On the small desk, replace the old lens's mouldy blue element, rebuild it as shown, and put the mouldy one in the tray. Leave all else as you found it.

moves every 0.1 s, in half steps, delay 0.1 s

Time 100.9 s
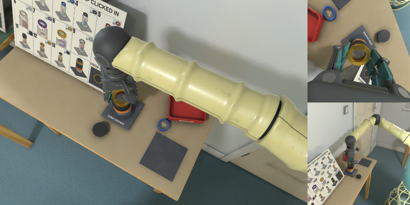C565 R486651323500600500402500483056e584585254

hold
R498500499500526500500
R498500499500552500500e496490499
R498500499500576500500
R498500499500594500500e493476494
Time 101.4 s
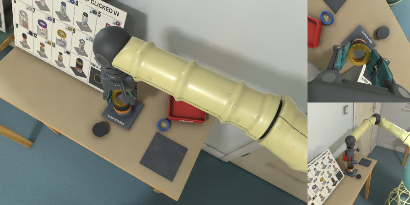C565 R486651323500600500400500501056e584583254

R496500499500602500500
R496500499500604500500e489472495
R496500499500604500500
R496500499500604500500e487470494
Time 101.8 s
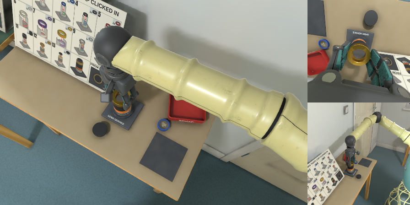C565 R486651323500600500427500568056e582577253

R496502501501606498500
R496502501501606498500e483466493
R496502501500608500500
R496502501502610501500e482462491
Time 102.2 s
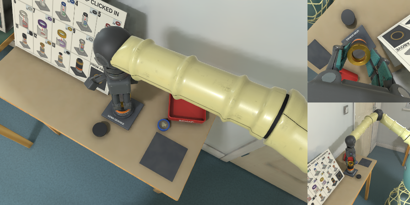C565 R486651323500600500507500600055e578568250

R496502501502608501500
R496502501502608499500e476460489
R497502503501608498500
R497502503502610499500e470456488
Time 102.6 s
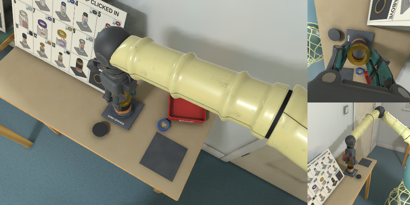C565 R486651323500600499570501571055e575562249

R497502503502610499500
R497502503502612499500e460450487
R497502503501612498500
R499502504501614498500e450448484
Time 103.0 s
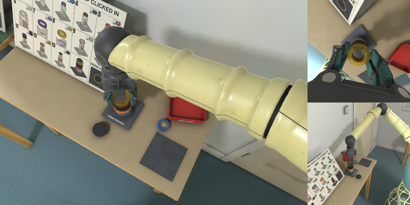C565 R486651322499600500599501486055e566549245

R499502502501614496500e447448483
R499502502501614496500
R499502502499612496500e436448484
R501500502499600498500
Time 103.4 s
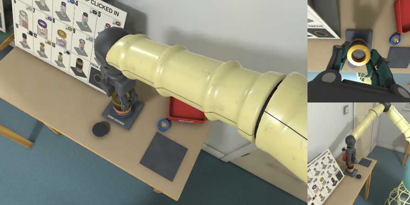C565 R486651323499600500564501423055e558541242

R501500502499582498500e447464489
R501500502499564498500
R501500502499548498500
R501500502499536498500
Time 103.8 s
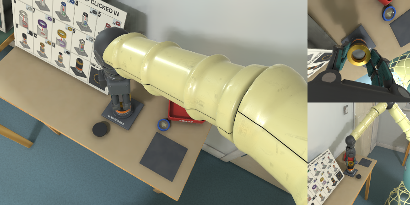C565 R486651323499600500508500400055e548533239

R501500502501526498500e482492497
R499500502500516500500
R499500502500510500500
hold
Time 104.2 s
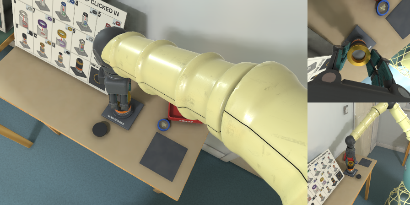C565 R486651323500600500492500400056e545532239

hold
R501500502500508500516
hold
hold
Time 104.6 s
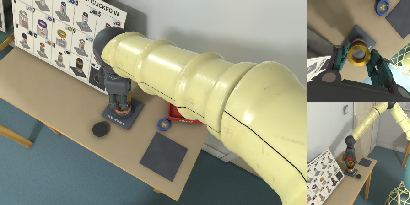C565 R486652323500600500490500401069e544531239

R498500499500502500500
R498492499
R498480499
R497468495500496500500
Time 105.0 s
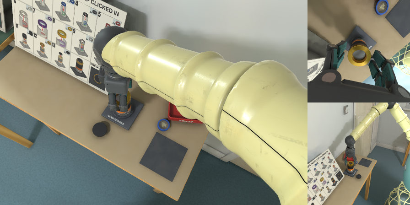C565 R486650323500600500489500401072e544530238

R492462492500490500500
R481464480500478500497
R463468461500460500500e515492483
R450484449500444500494e519500493
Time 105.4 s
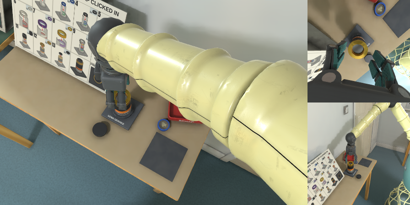C565 R483643320500600500501500400069e546528234

R447508446500434500500e517510505
R448536448498424499500e517526521
R457562455498418499497e520542539
R468578466498418501500e520552547
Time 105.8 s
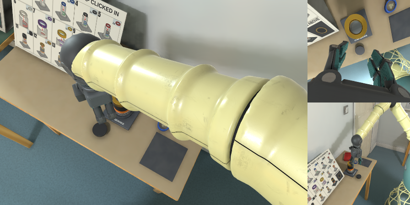C565 R473645309501600500545500410065e548530236

R479588480499426502500e517558550
R489578489499444502500e513554543
R495556495499464502500e508538531
R499532498500482500500e503520518
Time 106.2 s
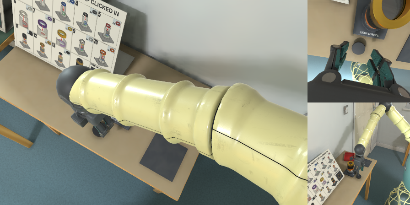C565 R468662304500600500584500446062e552542246

hold
hold
hold
hold
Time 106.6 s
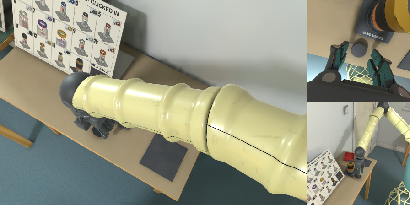C565 R468667304500600500588500453062e552544248

R500514500
R500526500
R500532500
R501528498
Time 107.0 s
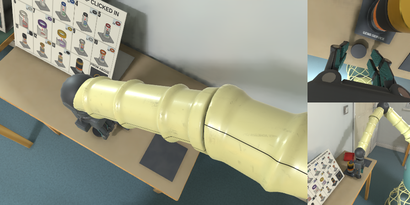C565 R468669304500600500588500453062e551545249

R501520498
R498512499
hold
hold
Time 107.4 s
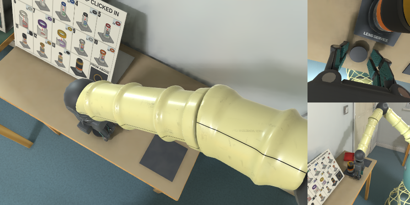C565 R468674304500600500588500453062e549546251

R500498500500500500473
hold
R500500500
Re508506502
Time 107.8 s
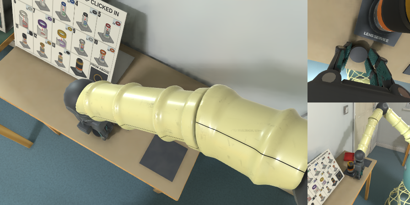C565 R468674304500600500588500453045e549546251

hold
hold
R500486500
R500468500
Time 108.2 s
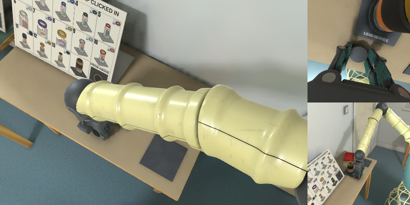C565 R468674304500600500588500453045e550547251

R501442502
R507420506e523476469
R515400514e533476464
R523392523e531474463
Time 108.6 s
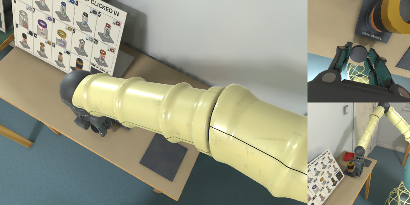C565 R468662305500600500588500453045e553543246

R531398536e530480469
R541414547e527490477
R548444551e526504489
R548470551e521512500
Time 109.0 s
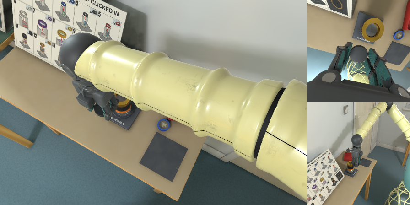C565 R477639313500600500588500453045e561539239

R541500545
R533522536
R520534524
R509534511
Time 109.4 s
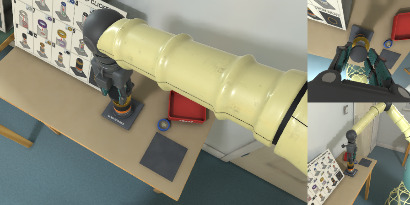C565 R485639321500600500588500453045e564542240

R501520502
R500506500
hold
hold
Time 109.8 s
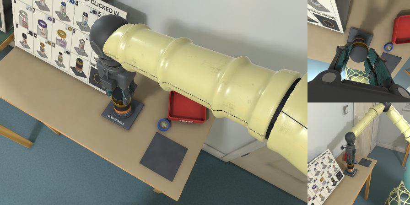C565 R486644323500600500588500453045e563543242

R500504500
R500506500e507508504
R500508500
R500510500
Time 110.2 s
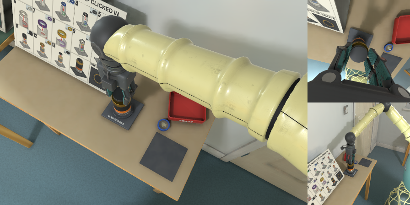C565 R486644323500600500588500453045e564544242

R498510499
R498514499
R500514500
R500514500
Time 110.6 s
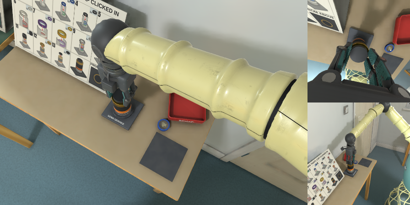C565 R486646323500600500588500453045e564545243

R500516500
R500518500
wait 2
R500514500
R500508500
R500502500
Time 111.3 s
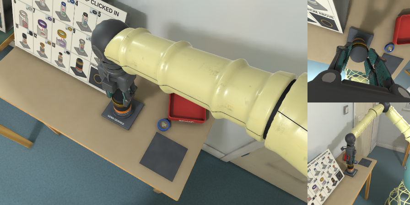C565 R486646323500600500588500453045e564545243

R500496500
hold
hold
R500496500500500500517
hold
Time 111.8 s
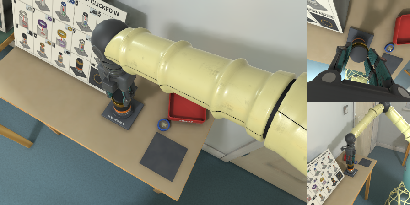C565 R486646323500600500588500453045e564544243

hold
R498500499
R498494499
R500480500
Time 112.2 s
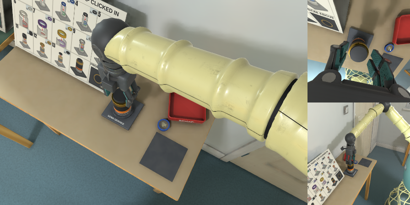C565 R486646323500600500588500453062e564544242

R507470498e512494487
R519466493e524494480
R544474483e540492470
R572486472e558494456
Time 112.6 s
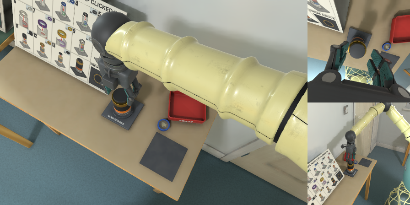C565 R489640322500600500588500453062e568542238

R591506465500500500495e572502452
R600530464e576512453
R595554466500500500494e571522462
R581574469e559530475
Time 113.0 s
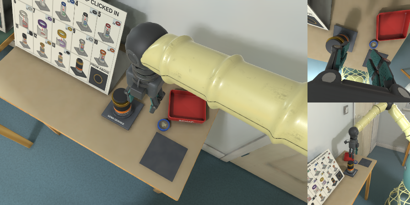C565 R506642315500600500588500453057e580543230

R563586476e544532492
R540590484e527534508
R521578491
R509556496
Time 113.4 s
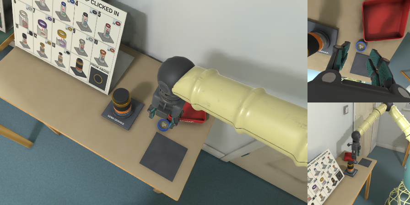C565 R520659310500600500588500453056e591550227

R502530499
R500510500
hold
hold
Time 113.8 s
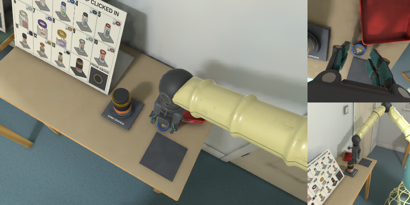C565 R522668310500600500588500453056e591553229

R500512500
R500524500e501514511
R500530500
R500526500
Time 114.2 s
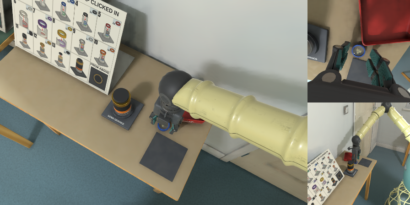C565 R522670310500600500588500453056e591554230

R498516499
R498510499
hold
hold
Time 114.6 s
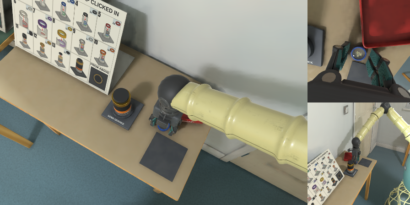C565 R522674310500600500588500453056e590555232

R498500499500500500473
hold
R500500500
hold
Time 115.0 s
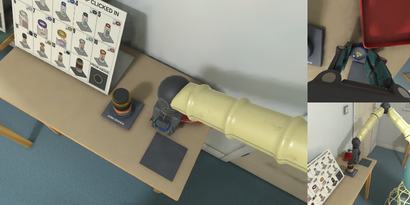C565 R522675310500600500588500453039e590555232

hold
hold
R499484502500498500500
R501466502e508494488
